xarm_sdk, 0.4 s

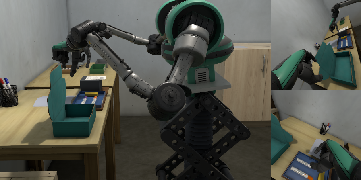R 500 -294 202, -6 31 -95, 100 0 -7, 18, tips 15 24 125, 15 70 126, 6 44 74, -10 41 66, -22 39 60. L 487 168 284, 20 -29 -94, -54 77 -35, 30, tips 15 -15 125, 16 -78 125, 6 -44 74, -10 -40 66, -22 -39 59. Base. Camera 275 1320 520, -2 -96 -27, -100 3 -2
right.set_servo_cartesian([500.1, -294.4, 202.2, -176.0, -17.8, 88.9])
right.set_gripper_position(161)
right.move_thumb(14.9, 23.6, 124.5)
right.move_index(15.3, 70.0, 125.5)
right.move_middle(6.1, 43.6, 74.1)
right.move_ring(-9.7, 40.5, 66.2)
right.move_little(-21.6, 38.9, 59.9)
left.set_servo_cartesian([487.4, 167.8, 284.3, -159.5, 0.0, -145.0])
left.set_gripper_position(270)
left.move_thumb(15.1, -15.3, 124.6)
left.move_index(15.5, -77.9, 125.5)
left.move_middle(6.1, -43.6, 73.9)
left.move_ring(-10.0, -40.1, 65.6)
left.move_little(-21.5, -39.2, 59.2)
base.move(0.0, 0.0, 0.0)

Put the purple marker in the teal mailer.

right.set_servo_cartesian([499.6, -296.8, 201.6, -176.0, -17.9, 88.9])
right.set_gripper_position(162)
right.move_thumb(14.7, 23.3, 124.6)
right.move_index(15.1, 69.8, 125.4)
right.move_middle(6.0, 43.7, 73.6)
right.move_ring(-9.7, 40.5, 65.4)
right.move_little(-20.6, 39.1, 59.2)
left.set_servo_cartesian([486.7, 165.1, 285.0, -159.6, 0.2, -145.0])
left.set_gripper_position(271)
left.move_thumb(15.2, -15.0, 124.6)
left.move_index(15.6, -78.1, 125.5)
left.move_middle(6.1, -43.6, 73.8)
left.move_ring(-10.1, -40.2, 65.5)
left.move_little(-21.3, -39.2, 59.1)
base.move(13.4, 29.9, -1.8)
